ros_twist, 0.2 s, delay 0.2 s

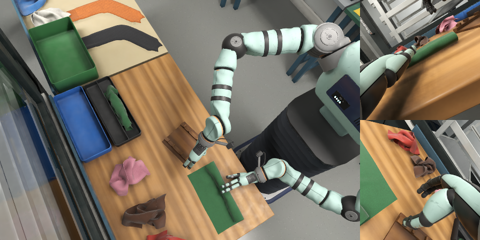R 586 -141 902, 0 0 -100, 97 26 0, 55, tips 12 6 105, 18 73 106, 4 73 105. L 462 -11 773, 45 -30 -84, -89 -10 -44, 27, tips 47 -87 62, 23 -121 80, 5 -132 82. Base. Camera 854 40 1938, -27 -31 -91, -86 49 8

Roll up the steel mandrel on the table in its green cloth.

right_twist: {linear: {x: 0.000, y: 0.000, z: 0.000}, angular: {x: 0.00, y: 0.00, z: 0.00}}
right_gripper: {position: 0.055}
right_thumb: {thumb_x: 0.000, thumb_y: 0.000, thumb_z: 0.000}
right_index: {index_x: 0.000, index_y: 0.000, index_z: 0.000}
right_middle: {middle_x: 0.000, middle_y: 0.000, middle_z: 0.000}
left_twist: {linear: {x: 0.045, y: -0.003, z: -0.007}, angular: {x: 0.00, y: 0.00, z: 0.00}}
left_gripper: {position: 0.011}
left_thumb: {thumb_x: 0.000, thumb_y: 0.000, thumb_z: 0.000}
left_index: {index_x: 0.004, index_y: 0.000, index_z: 0.006}
left_middle: {middle_x: -0.005, middle_y: 0.008, middle_z: 0.003}
cmd_vel: {linear: {x: 0.000, y: 0.000}, angular: {z: 0.00}}
